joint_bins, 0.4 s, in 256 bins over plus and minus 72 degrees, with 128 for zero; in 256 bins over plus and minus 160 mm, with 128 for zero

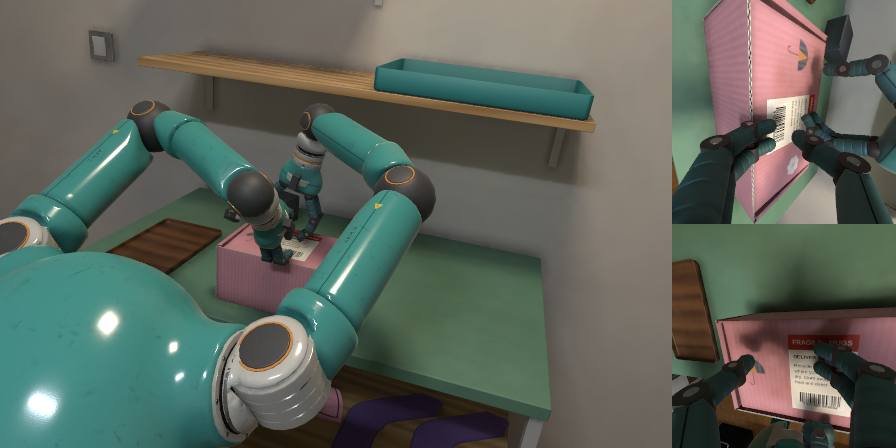R joints 148 41 -89 70 124 -84 141, 558 47 149, -1 25 -97, 17 -95 -25, 64, tips 0 -41 146, 12 40 146, -12 40 146. L joints 151 39 -80 121 -103 107 120, 472 -6 153, 73 16 -66, 65 12 75, 16, tips 0 17 145, 12 -16 146, -12 -16 147. Torso joints 277. Base. Camera -338 -497 595, 83 40 -38, 46 -88 9

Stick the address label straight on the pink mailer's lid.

129 130 128 134 128 129 131 139 128 128 128 128 128 128 128 128 128 132 137 134 132 135 131 123 120 128 146 128 128 111 128 128 111 128 128 128 128 128
